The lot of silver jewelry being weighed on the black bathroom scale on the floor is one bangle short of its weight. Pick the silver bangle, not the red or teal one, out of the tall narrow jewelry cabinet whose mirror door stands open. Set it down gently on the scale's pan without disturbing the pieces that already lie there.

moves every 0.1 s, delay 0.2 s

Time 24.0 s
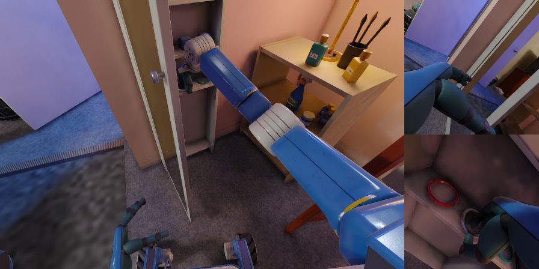C548 R480603401501600498454503589006t518532606i518562608m506543574e541574318 L462632286571513569569503428096t515512623i521394624m504394625e440599160 E495548

Rt500502500i500495500
Rt500503500i500495500
Rt500503500i500495500
Rt500503500i500495500
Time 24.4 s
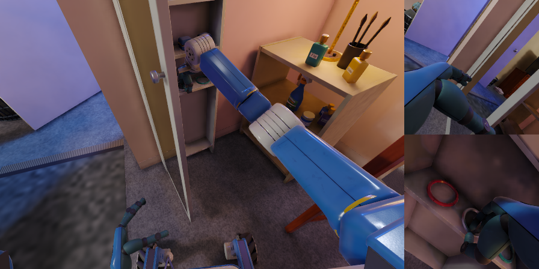C548 R480603401501600498454503589000t517534606i519556608m506543574e541574318 L462632286571513569569503428096t515512623i521394624m504394625e440599160 E495548

Rt500500499i500499499
Rt501502498i501498498m500500498
Rt501503497i501497497m500500497
Rt501504498i501496498m500500497
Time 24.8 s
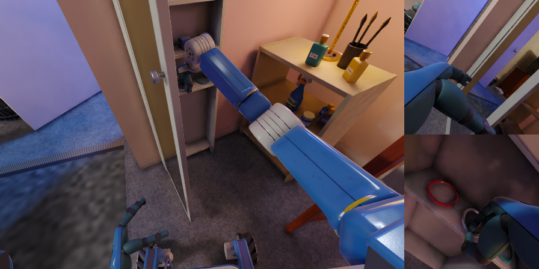C548 R480603401501600498454503589000t518535606i519554608m506543574e541574318 L462632286571513569569503428096t515512623i521394624m504394625e440599160 E495548

Rm500500497
R500499499t500504499m500500497
R500500499i500496498m500500497
Rm500500497
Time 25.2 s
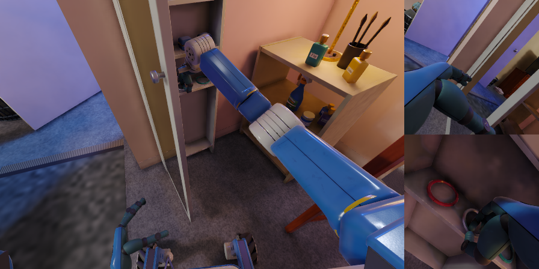C548 R480603401501600498454503589000t518536606i519554608m506544569e541574318 L462632286571513569569503428096t515512623i521394624m504394625e440599160 E495548

hold
R501500500m500500497
hold
hold
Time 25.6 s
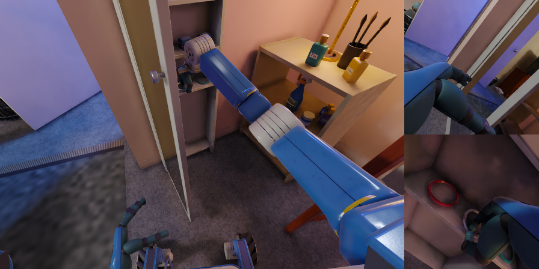C548 R480603401501600498453502588000t518536606i519554607m506544566e541574318 L462632286571513569569503428096t515512623i521394624m504394625e440599160 E495548

R501497499502500501500m500501498
R501494499504500501500
R502491498505500502500
R502490495506500503500
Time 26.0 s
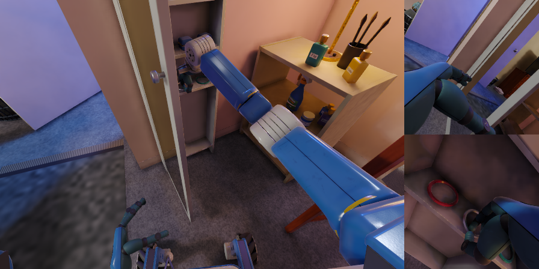C548 R480603401500600500454500589000t518536606i519554608m506544563e542575318 L462632286571513569569503428096t515512623i521394624m504394625e440599160 E495548

R503491494507500504500
R504491493506500503500
R503494495504500502500
hold
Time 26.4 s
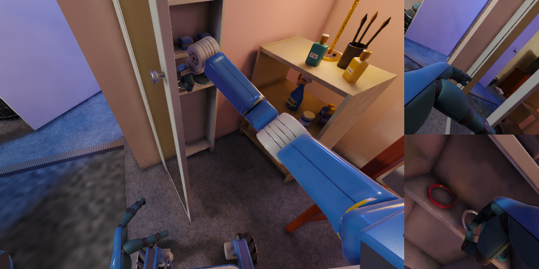C548 R481599399496599510454489588000t518536606i519554608m506545563e548581316 L462632286571513569569503428096t515512623i521394624m504394625e440599160 E495548

hold
hold
R502497496502500502500
R504496491505501503500
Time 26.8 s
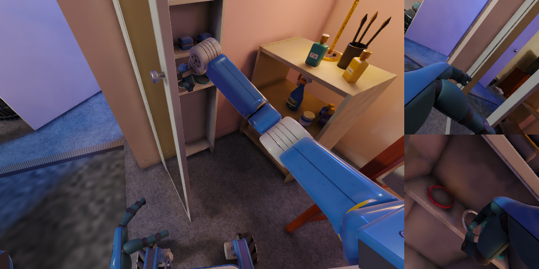C548 R481599399495599511454488588000t518536606i519554608m506545563e549582316 L462632286571513569569503428096t515512623i521394624m504394625e440599160 E495548

R507496489508501504500
R507496487509501505500
R509497485510502507500
R510498485511503508500
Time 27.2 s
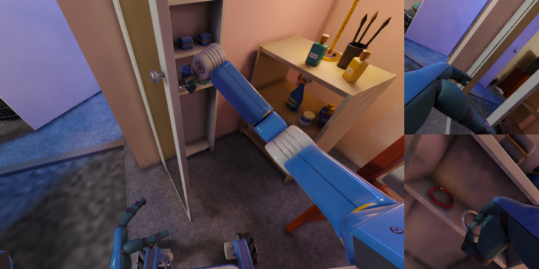C548 R484598395489597521456476587000t518536606i519554608m506545563e555590312 L462632286571513569569503428096t515512623i521394624m504394625e440599160 E495548

R512502484512504509500
R514505484512505509500
R515507483512505510500
R514508484512505510500
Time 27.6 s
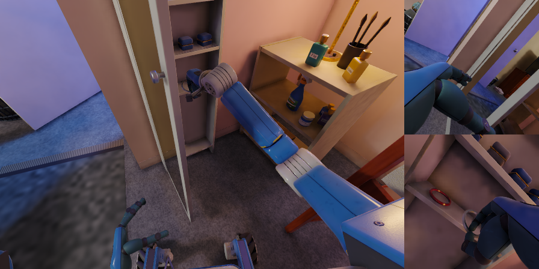C548 R488599389479590538466456583000t518536606i519554608m506545563e564603302 L462632286571513569569503428096t515512623i521394624m504394625e439599160 E495548

R515511483512506510500
R517513480513506509500
R520518475514505508500
R521523471514504507500
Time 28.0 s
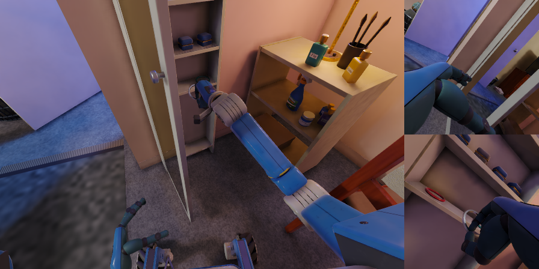C548 R495603382470577556480438576000t518536606i519554608m506545563e568617284 L462632286571513569569503428096t515512623i521394624m504394625e439599160 E495548

R521525467513503506500
R520524465511502504500
R518524462508500501500
R516523461507499499500
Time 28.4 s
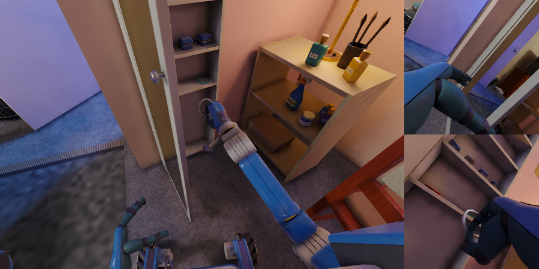C548 R504613369467562571490423563000t518536606i519554608m506545563e569628257 L462632286571513569569503428096t515512623i521394624m504394625e439599160 E495548

R515522460506499499500
R515521458505500499500
R513517457504499498500
R511514456502498498500
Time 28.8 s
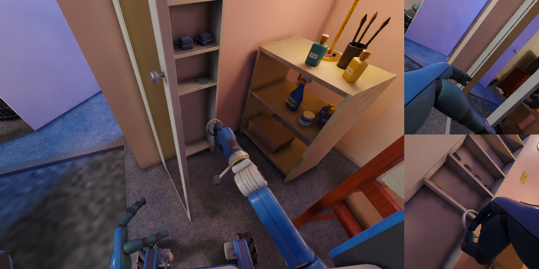C548 R511623352467556576488418556000t518536606i519554608m506545563e570630232 L462632287571513569569503428096t515512623i521394624m504394625e439599160 E495548

R510512455501498498500
R509511455501498497500
R508510454501497497500
R507509454501497498500
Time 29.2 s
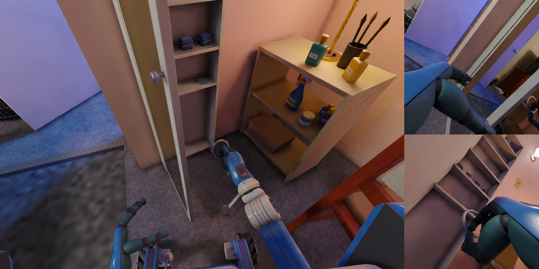C548 R515629333467555576484417553000t518536606i519554608m506545563e571625209 L462632287571513569569503428096t515512623i521394624m504394625e439599160 E495548

R506506457500498498500
R505504460499498498500
R503502465499497498500
R502501470
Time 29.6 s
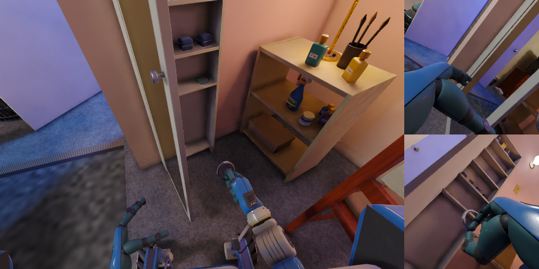C548 R518632314466556575479417552000t518536606i519554608m506545563e571615190 L462632287571513569569503428096t515512623i521394624m504394625e439599160 E495548

R502501475500498499500e495482477
R502500479e495484481
R501500488t500503499i501495497e499491490
Re501497497
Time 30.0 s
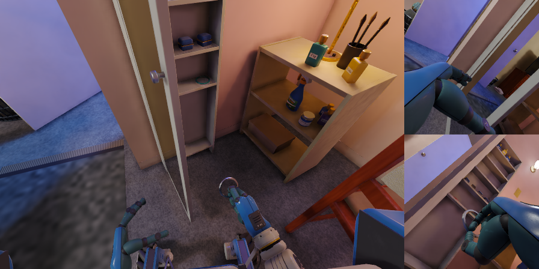C548 R519632302465557574476418552000t518536606i519554608m506545563e570607180 L462632287571513569569503428096t515512623i521394624m504394625e439599160 E495548

hold
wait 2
R500499500
B498501496
B491505485
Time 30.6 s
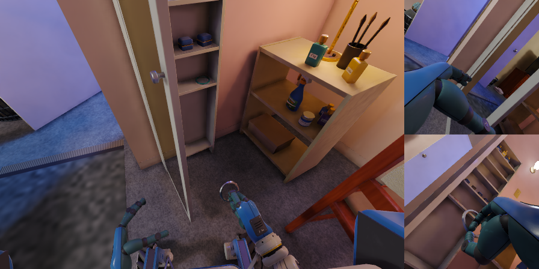C548 R519633301465557574476418552000t518535606i519554608m506545563e571606179 L462632287571513569569503428096t515512623i521394624m504394625e439599160 E495548

B482510469
R499498499500500499500 B474515453
B468519442
B464522435
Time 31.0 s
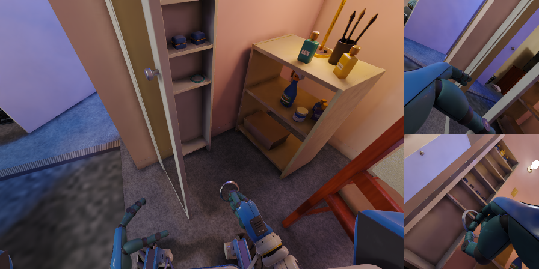C548 R519633301465557574476418552000t518535606i519554608m506545563e569606176 L462632287571514569569503428096t515512623i521394624m504394625e437599159 E495548

B464522434
B465521436
B468519442
B475515453
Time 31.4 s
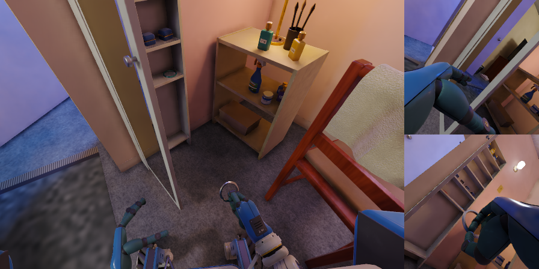C548 R519632301465558574475418552000t518535606i519554608m506545563e569606176 L462632287571513569569503428096t515512623i521394624m504394625e437599159 E495548

B483510467
B491505484
R501500501 B498501494
B501500493
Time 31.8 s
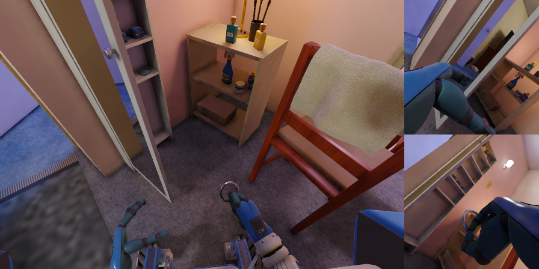C548 R520632301465558574475418552000t518535606i519554608m506545563e571606179 L462632287571513569569503428096t515512623i521394624m504394625e440599160 E495548

B502500487
B502501479
B502502472
B502502464
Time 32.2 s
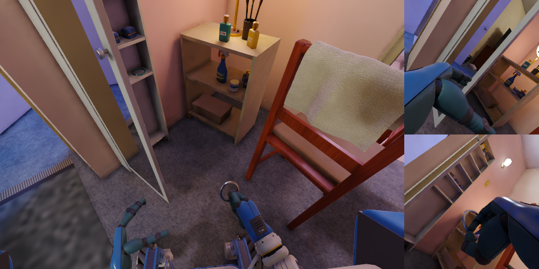C548 R519632301465558574475418552000t518535606i519554608m506545563e571606179 L462632287571513569569503428096t515512623i521394624m504394625e439599161 E495548

B503502458
B503502453
B504502447
B504503442
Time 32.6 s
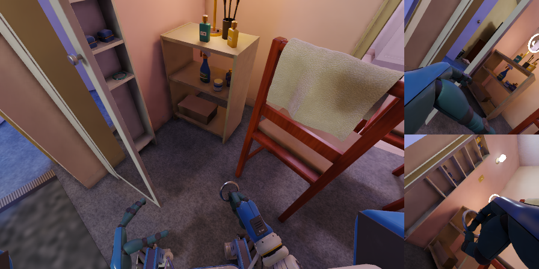C548 R519632301465558574475418552000t518535606i519554608m506545563e570606178 L462632287571513569569503428096t515512623i521394624m504394625e438599161 E495548

B504503437
B505503432
B505503429
B505503425
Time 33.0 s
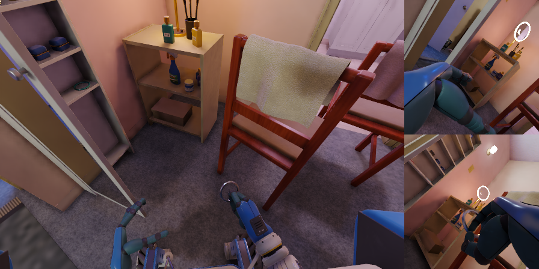C548 R519632301465558574475418552000t518535606i519554608m506545563e570606178 L462632287571513569569503428096t515512623i521394624m504394625e438599162 E495548

B505503422
B506504420
B506504418
B506504417
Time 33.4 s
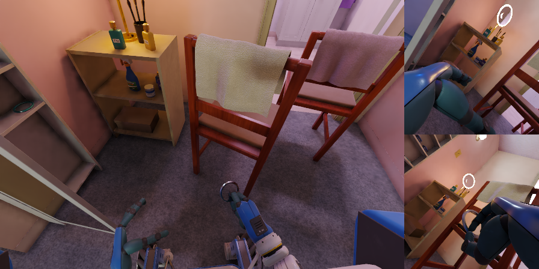C548 R519632301465558574475418552000t518535606i519554608m506545563e570606178 L462632287571513569569503428096t515512623i521394624m504394625e437599162 E495548

B506503417
B506503418
B506504417
B506504419
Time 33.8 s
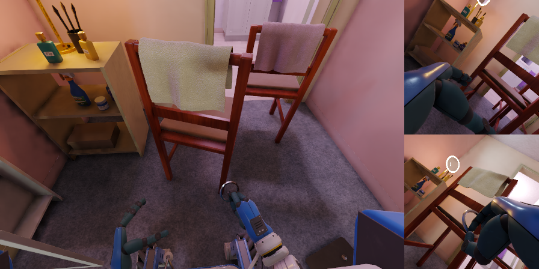C548 R520632301465558574475418552000t518535606i519554608m506545563e570606178 L462632287571513569569503428096t515512623i521394624m504394625e438599162 E495548

B505504421
B505503424
B505503427
B505503430
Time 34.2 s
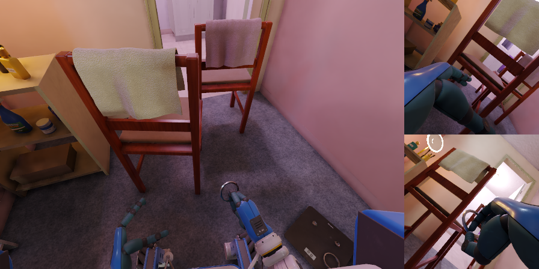C548 R519632301465558574475418552000t518535606i519554608m506545563e570606178 L462632287571513569569503428096t515512623i521394624m504394625e438599162 E495548

B505503435
B505503438
B504503444
B503502449
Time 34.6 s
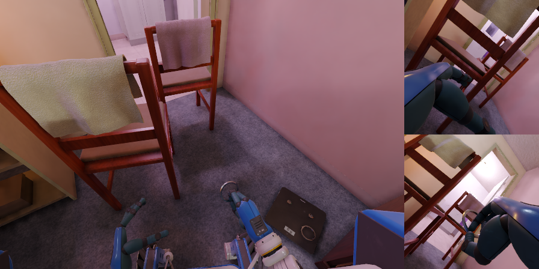C548 R519632301465558574475418552000t518535606i519554608m506545563e570606178 L462632287571513569569503428096t515512623i521394624m504394625e438599162 E495548

B503502455
B503502461
B502502467
B502501474
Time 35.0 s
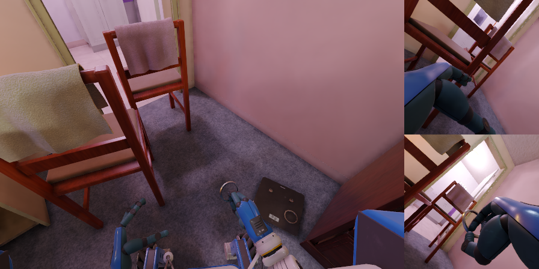C548 R519632301465558574475418552000t518535606i519554608m506545563e570606179 L462632287571513569569503428096t515512623i521394624m504394625e438599161 E495548

B501500481
B501500488
hold
hold
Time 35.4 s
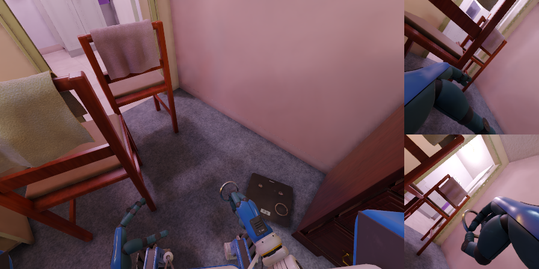C548 R519633301465558574475418552000t518535606i519554608m506545563e571606179 L462632287571513569569503428096t515512623i521394624m504394625e439599160 E495548

hold
hold
R505506503498502500500
R510513507496504500500
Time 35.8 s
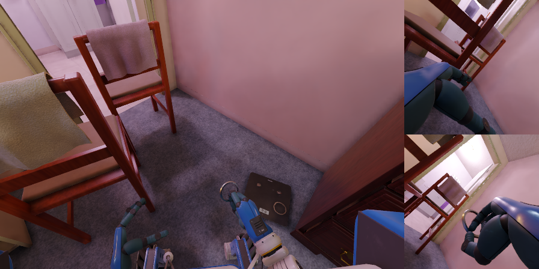C548 R519632301465558574475418552000t518535606i519554608m506545563e571606179 L462632287571513569569503428096t515512623i521394624m504394625e439599160 E495548

R513518509494505500500
R515521510493506499500
R518525512492508499500
R521529514491509499500
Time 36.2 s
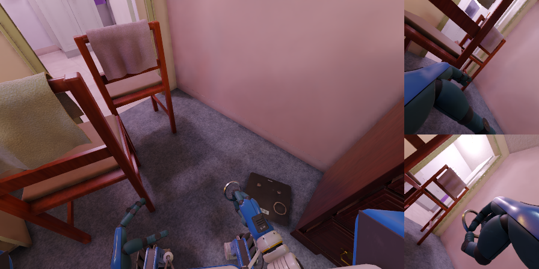C548 R525640305471564571479423560000t518535606i519554608m506545563e570608181 L462632287571513569569503428096t515512623i521394624m504394625e439599160 E495548

R524533515490509499500
R525535516489510499500
R526536517489511499500
R526535517489511499500
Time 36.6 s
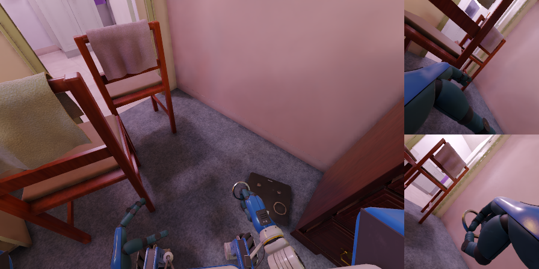C548 R535655311481574565487433573000t518535606i519554608m506545563e568613186 L462632287571513569569503428096t515512623i521394624m504394625e439599160 E495548

R525535517489510499500
R525535517489510499500
R526536518489511499500
R526536518489511499500
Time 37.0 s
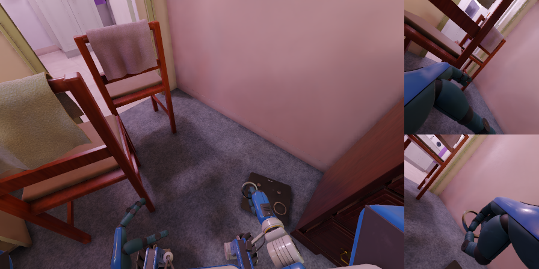C548 R547671318491584554499445584000t518535606i519554608m506545563e567619195 L462632287571513569569503428096t515512623i521394624m504394625e439599160 E495548

R526536517489510499500
R525535517489510499500
R524533516489510499500e500512529
R523531515490509499500e501510529
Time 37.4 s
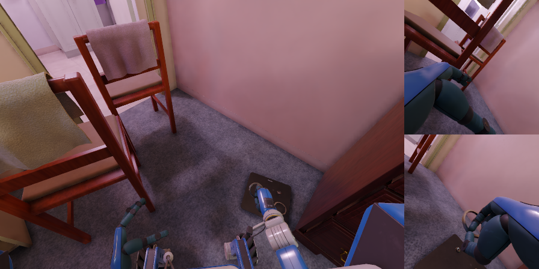C548 R558688325499591541512460591000t518535606i519554608m506545563e565625206 L462632287571513569569503428096t515512623i521394624m504394625e439599160 E495548

R520526513492507498500e499508526
R517522512493507499500e497507523
R513518509494506499500e498505521
R511514508495505499500e502503517
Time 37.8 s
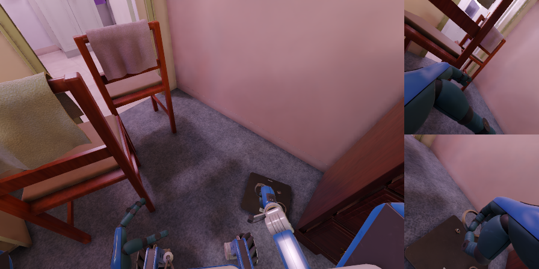C548 R567700331505596528522471593000t518535606i519554608m506545563e565629218 L462632287571513569569503428096t515512623i521394624m504394625e439599160 E495548

R507508505
hold
hold
hold
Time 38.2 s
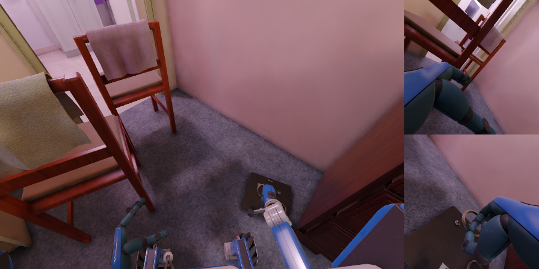C548 R570705333507597524526475593000t518535606i519554608m506545563e565630223 L462632287571513569569503428096t515512623i521394624m504394625e439599160 E495548

R500503500497500501500
R500507501494500502500e516499510
R501509502493500502500
R501510502492500502500
R501511502491500503500
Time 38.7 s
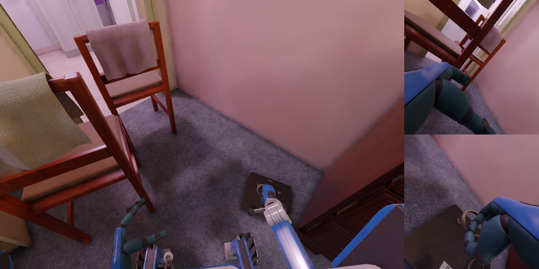C548 R570707333505598518526481595000t518535606i519554608m506545563e570630226 L462632287571513569569503428096t515512623i521394624m504394625e439599160 E495548

R501513503490500503500
R502515502492500502500
R501515502494500502500
R501514501496500501500
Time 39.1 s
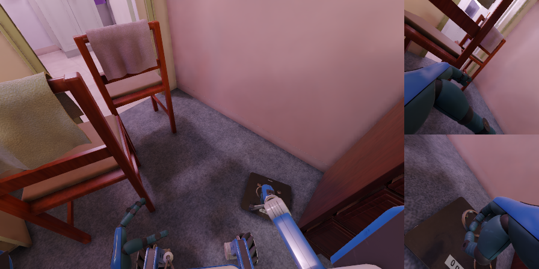C548 R571713333501600505527495596000t518535606i519554608m506545563e574629234 L462632287571513569569503428096t515512623i521394624m504394625e439599160 E495548

R500513501498500501500
R499512500
R499510500
R500508500
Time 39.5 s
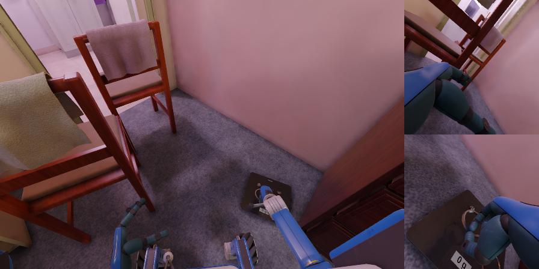C548 R571720333500600500527500596000t518536606i519554608m506545563e574630239 L462632287571514569569503428096t515512623i521394624m504394625e439599160 E495548

R500507500
hold
R500500500
hold
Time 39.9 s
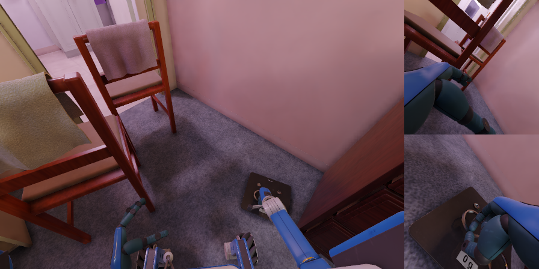C548 R571724333499600500527500596000t518535606i519554608m506545563e572630241 L462632287571514569569503428096t515512623i521394624m504394625e439599160 E495548

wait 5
R500500501
R500502500
R500503500
R500503500
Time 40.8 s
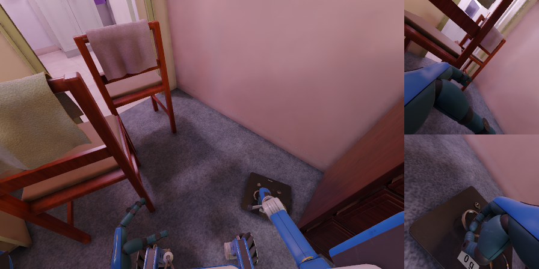C548 R571724334499600500527500596000t518536606i519554608m506545563e572630241 L462632287571513569569503428096t515512623i521394624m504394625e439599160 E495548

R500503500
R500503500
R500504500
R500504500
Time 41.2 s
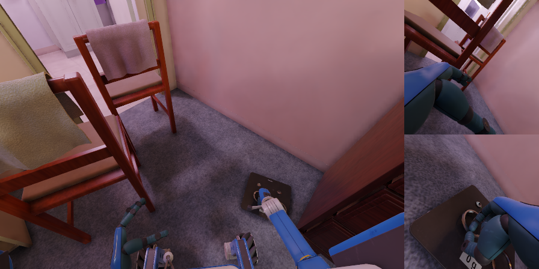C548 R571726333499600500527500596000t518536606i519554608m506545563e571630242 L462632287571513569569503428096t515512623i521394624m504394625e439599160 E495548

R500503500
R501503500
R500503500
R500504500
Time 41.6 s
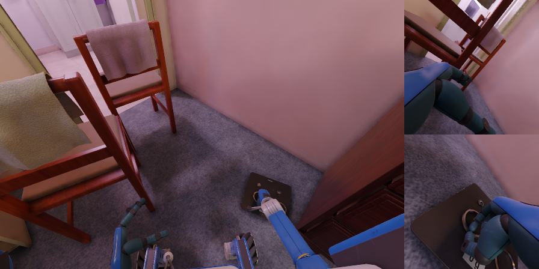C548 R571728333499600500527500596000t518535606i519554608m506545563e570630244 L462632287571513569569503428096t515512623i521394624m504394625e439599160 E495548

R500499500
R500498499
hold
hold
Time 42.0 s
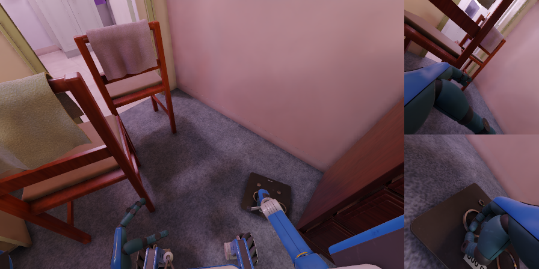C548 R571728334499600500527500596000t518535606i519553607m506545563e570630244 L462632287571513569569503428096t515512623i521394624m504394625e439599160 E495548

hold
hold
R501499499t500502499i501497498
Rt500501500i500499500
Rt500499500i500501500
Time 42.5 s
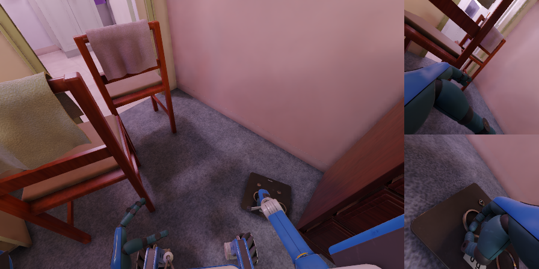C548 R571728333499600500527500596000t518535606i519553607m506545563e570630244 L462632287571513569569503428096t515512623i521394624m504394625e439599160 E495548

Rt500496500i499504500
Rt500494500i499507499m500500501
Rt500491501i499512500m500499505
Rt500496500i499509500m500498507
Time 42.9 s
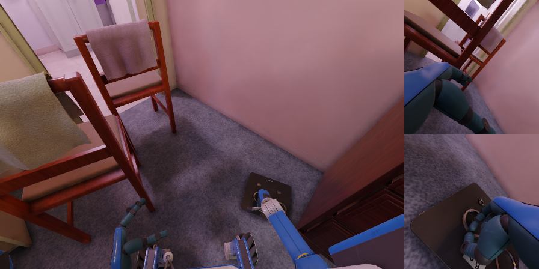C548 R571728333499600500527500596005t518531606i518558607m506545563e570630244 L462632287571513569569503428096t515512623i521394624m504394625e439599160 E495548

Rm500499507
Ri500501500m500500506
Rt500501500
hold
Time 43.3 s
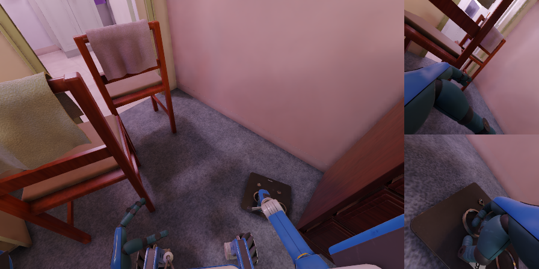C548 R571728333499600500527500596013t518527606i518566607m506543572e570630244 L462632287571513569569503428096t515512623i521394624m504394625e439599160 E495548

hold
R500498500m500500501
R500495500
R500492500
R500489500
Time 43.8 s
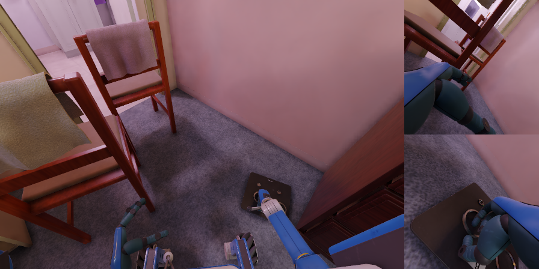C548 R571727333499600500527500596012t518528606i518566607m506543574e571630243 L462632287571513569569503428096t515512623i521394624m504394625e439599160 E495548

R500486500
R500483500
R499482500
R499481500
